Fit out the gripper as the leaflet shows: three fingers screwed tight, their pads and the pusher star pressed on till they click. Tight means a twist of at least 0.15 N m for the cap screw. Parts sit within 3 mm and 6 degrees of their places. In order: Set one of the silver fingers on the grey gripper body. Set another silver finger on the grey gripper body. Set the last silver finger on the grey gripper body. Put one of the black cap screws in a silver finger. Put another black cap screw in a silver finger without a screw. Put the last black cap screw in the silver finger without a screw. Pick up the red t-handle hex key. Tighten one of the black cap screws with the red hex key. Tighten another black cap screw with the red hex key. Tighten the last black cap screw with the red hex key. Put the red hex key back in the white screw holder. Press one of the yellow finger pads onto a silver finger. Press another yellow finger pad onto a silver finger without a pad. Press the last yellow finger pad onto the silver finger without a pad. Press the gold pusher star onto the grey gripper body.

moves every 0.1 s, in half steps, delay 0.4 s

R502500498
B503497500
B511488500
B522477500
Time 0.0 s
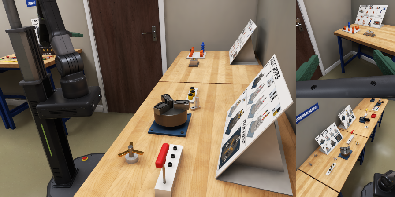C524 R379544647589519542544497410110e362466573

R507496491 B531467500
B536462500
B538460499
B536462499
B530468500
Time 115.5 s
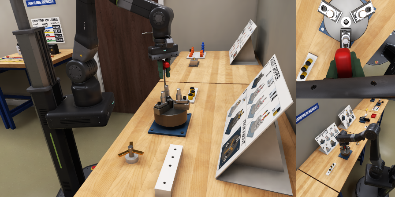C524 R508572469500600500401500488017e440465509

R498500500500610500500
R498500500500608500500
R498500500500608500500
R498500500500610500500
R498500500500610500500
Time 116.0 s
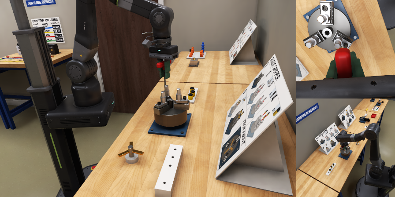C524 R509572469500600500439500579017e440466509

R498500500500610500500
R498500500500610500500
R498500500500610500500
R498500502500610500500
R498500502500610500500
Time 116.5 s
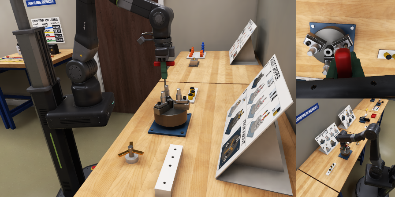C524 R509572469500600500537500593017e440466508

R498500502500608500500
R498500502500608500500
R498500502500610500500
R498500502500610500500
R498500502502610500500
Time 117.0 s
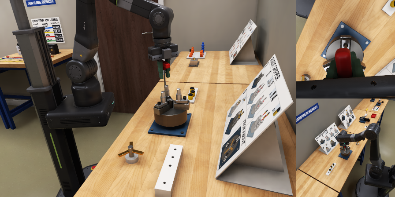C524 R508572469500600500599500515017e440466509

R498500502500610500500
R498500502500610500500
R500500502500610500500
R500500502500602500500
R500500502500564500500
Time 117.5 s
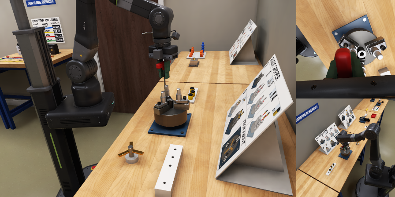C524 R508572469500600500564500423017e440465509

hold
hold
R498500502500500498500
hold
hold
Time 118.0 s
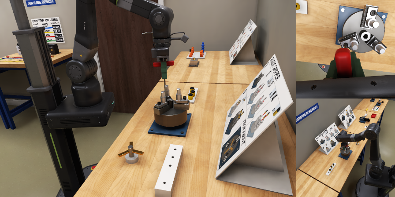C524 R508572469500600500489500401017e440466509

R500492502500488500500
R500486502500472500500
R498488500500440500500
R498494500500410500500
R498498500500396500500
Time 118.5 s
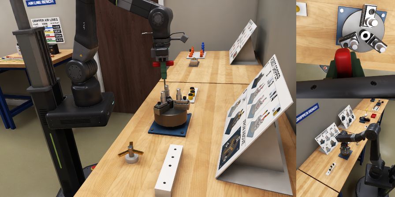C524 R508572469500600500490500401017e439465509

R498498500500394500500
R498498500500392500500
R500498500500392500500
R500500502500394500500
R500500502500394498500
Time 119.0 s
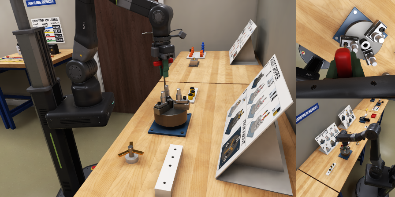C524 R508571469500600500558500419017e439465509

R498498500500392498500
R498498500500392500500
R500498500498392500500
R500498502498392500500
R498498502500392500500
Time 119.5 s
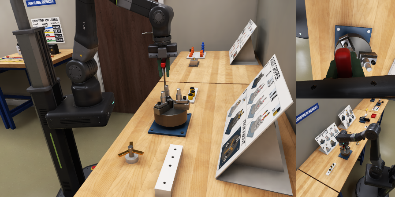C524 R508571469500600501600500506017e439465509

R498498502500392500500
R500498500500394500500
R500498502498394500500
R500500502498392500500
R498500502500392500500
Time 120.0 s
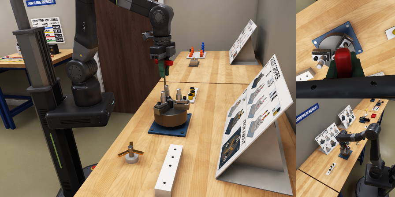C524 R508571469500600500547500588017e439465509

R498498502500392500500
R498498502500392500500
R498498502500392500500
R498498502500392498500
R498498502500394498500
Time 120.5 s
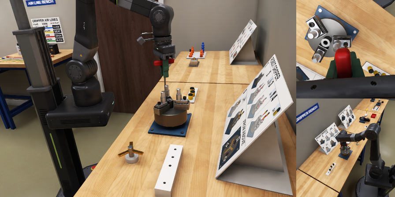C524 R509571469499600500450500586017e439465509

R498498502498394500500
R498498502498392500500
R498498502500400500500
R498500502500438500500
R500500500500478498500
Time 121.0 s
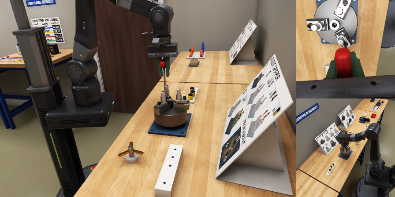C524 R508571469500600500400500503017e439465509

hold
R498498502500500500500
hold
R498504502
R498510500500506500500
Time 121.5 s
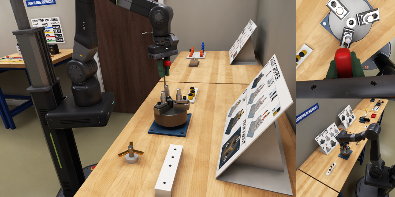C524 R509571469500600500415500447017e439465509

R498508500500546500500
R498502502500588500500
R500500502500606500500
R500500500502608500500
R500500500502608500500
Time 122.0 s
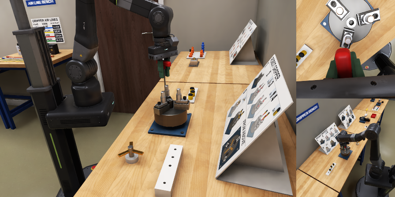C524 R508572469500600500412500452017e440465509

R498500500500610500500
R498500502500610500500
R498500500500610500500
R498500500500610500500
R498500500502610500500
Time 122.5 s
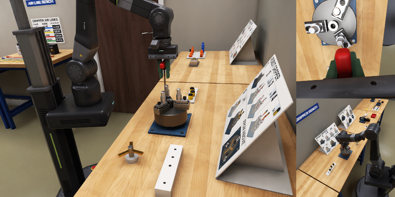C524 R509572469500600500412500548017e440466509

R498500500502610500500
R498500500500610502500
R498500502500608502500
R498500502500608500500
R498500502500610500500
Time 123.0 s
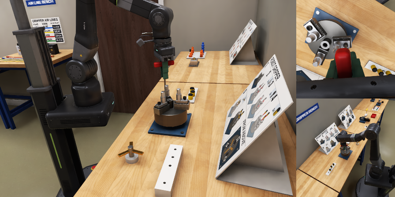C524 R508573469500600500497500600017e440466508

R498500502500610500500
R498500502502610500500
R498500502502610498500
R498500502500610500500
R498500502500610500500
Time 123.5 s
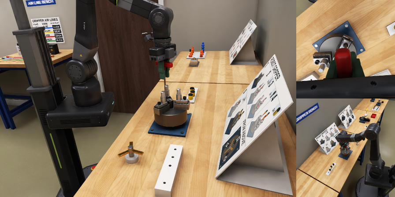C524 R508573469500600500584500554017e440466509

R498500502500610500500
R498500502500610500500
R498500502500610500500
R498500502500610500500
R498500502500608500500
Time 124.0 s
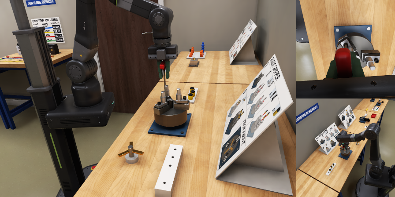C524 R508573469500600500589500455017e440465509

R498500502500602500500
R498500502500564500500
R498500502500522500500
hold
hold
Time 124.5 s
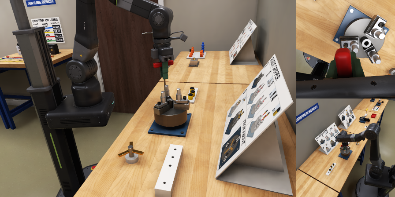C524 R508573469500600500508500400017e440465509

R498492500500488500500
R498486500500472500500
R498488500500440500500
R498494502500410500500
R500498502500396500500
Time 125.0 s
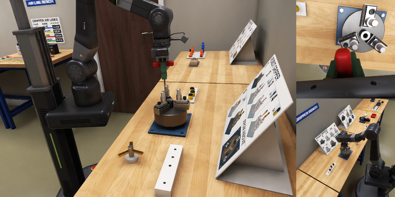C524 R508573469500600499490499400017e439465509

R500498500500394500500
R498498500500394500500
R498498500500392500500
R498498500500392500500
R500500500500394500500
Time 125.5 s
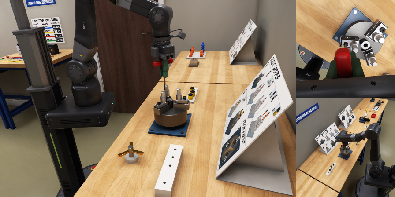C524 R508571469500600500558500419017e439465509

R500500502500394500500
R500498502500392500500
R498498500500392500500
R498498500500392500500
R500498502500392498500
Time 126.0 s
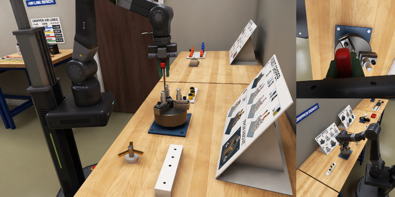C524 R508571469500600500600500506017e439465509

R500498502500392498500
R498498502498392500500
R498498502498392500500
R500498502500394500500
R500500502500394500500
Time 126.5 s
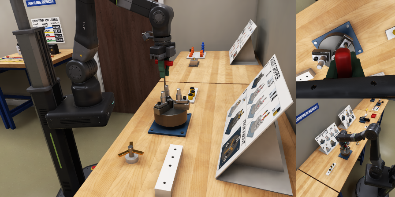C524 R508571469500600501547499588017e439465509

R498500502498392500500
R498498502498392500500
R498498502500392500500
R498498502500392500500
R498498502500392500500
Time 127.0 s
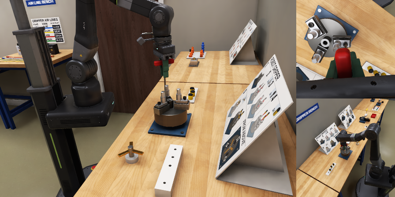C524 R509571469500600500450500586017e439465509

R498498502500392498500
R498498500500394498500
R498498500500400500500
R498498502500438500500
R500500502500478500500
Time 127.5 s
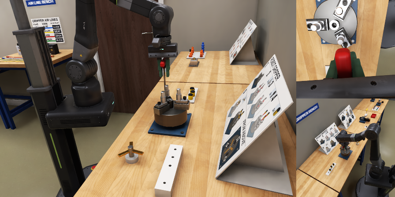C524 R508571470499600500400499502017e439465509

hold
hold
R498504502
R498510502498508498500
R498508500498546500500
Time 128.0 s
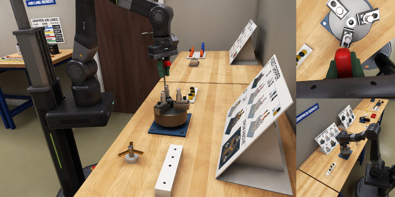C524 R508571469500600500415500447017e439465509

R498502500500586500500
R500500500500606500500
R500500500500610500500
R500500500500610500500
R498500500500608500500
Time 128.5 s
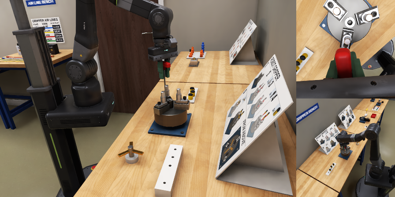C524 R508573469500600500405500468017e440465509

R498500500500608500500
R498500500500610500500
R498500500500610500500
R498500500500610500500
R498500500500610500500
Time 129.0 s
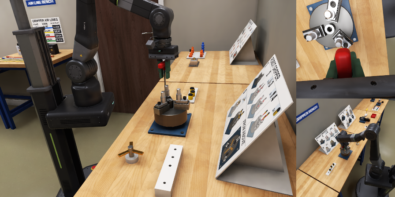C524 R509573469500600500424500565017e440466509

R498500500500610500500
R498500500500610500500
R498500500500610500500
R498500502500610500500
R498500502500610500500
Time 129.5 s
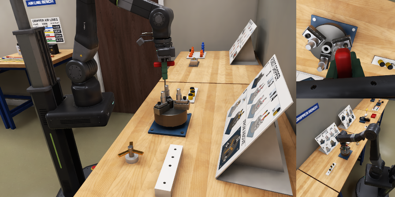C524 R509573469500600500517500599017e440466508

R498500502500608500500
R498500502502608500500
R498500502502610500500
R498500502500610500500
R498500502500610500500
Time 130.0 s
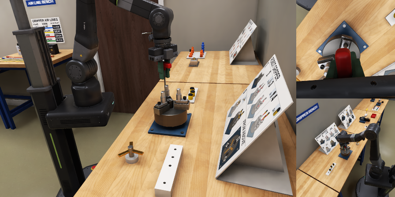C524 R508573469500600500594500535017e440466508

R498500502500610500500
R498500502500610500500
R498500502500610500500
R498500502500610498500
R498500502500602500500
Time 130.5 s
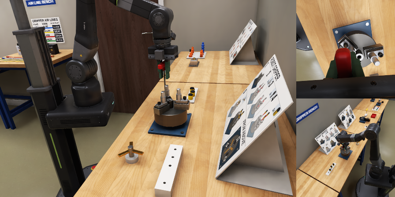C524 R508573469500600500578500438017e440466508

R500500502500564500500
hold
hold
hold
R498494502500490500500
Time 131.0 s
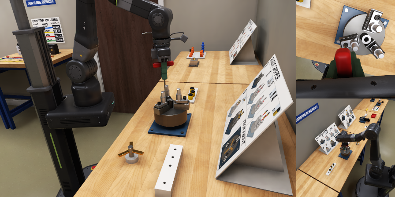C524 R508573469500600500493500400017e440465509

R498488502500472500500
R498486500500440500500
R498492500500410500500
R498498500500396500500
R498500500500392500500
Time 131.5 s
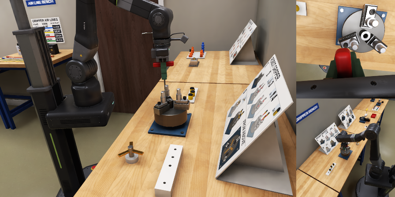C524 R508572469500600499495499400017e439465509

R498498500500392500500
R498498502500394500500
R500498502500394500500
R500498500500392500500
R500498500500392500500
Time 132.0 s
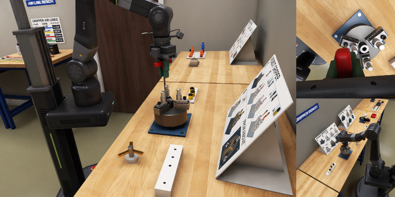C524 R508571469500600500574500432017e439465509

R498500500500392500500
R498500502500392500500
R500498502500392500500
R500498502498392500500
R500498500498394500500
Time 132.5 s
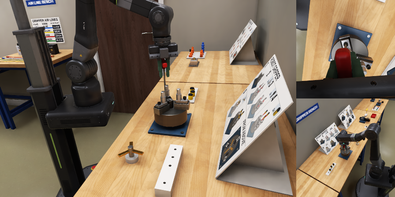C524 R508571469500600500596500526017e439465509

R498498502500394500500
R498498502500392500500
R500498502500392500500
R500498502500392500500
R498500502500392500500
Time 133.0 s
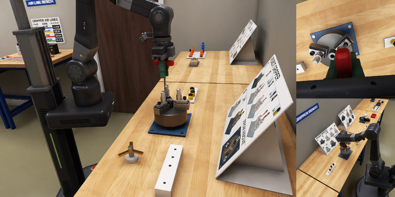C524 R508571469500600500528500596017e440465509

R498500502500392498500
R498498502500392498500
R498498502498394500500
R498498502498394500500
R498498502500392500500
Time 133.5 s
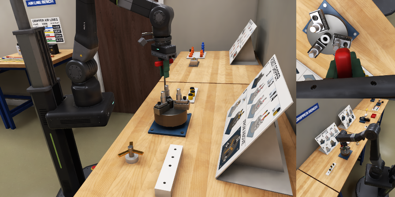C524 R508571469499600500433499574017e439465509

R498498502500392500500
R498498500500400500500
R498498500500438498500
R498500502500478498500
hold
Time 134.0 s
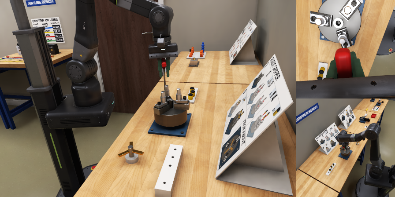C524 R508571470500600500402500482017e439465509

hold
R500504500
R500510500500508502500
R500508500500546502500
R500502502500586500500
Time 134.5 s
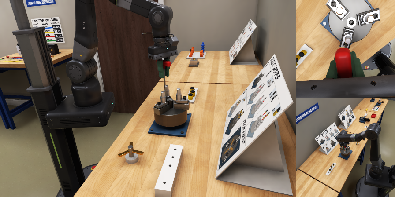C524 R508571470500600500415500447017e439465509

R500500500500604498500
R500500500500608498500
R500500500500610500500
R500500500500610500500
R500500500500610500500
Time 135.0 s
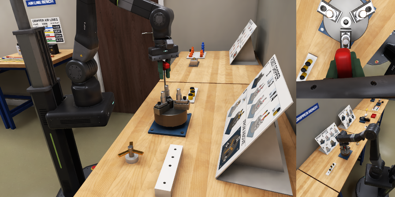C524 R508573469500600500401500488017e440466508

R500500500500610500500
R498500500500610500500
R498500500500610500500
R498500500500610500500
R498500500500608500500
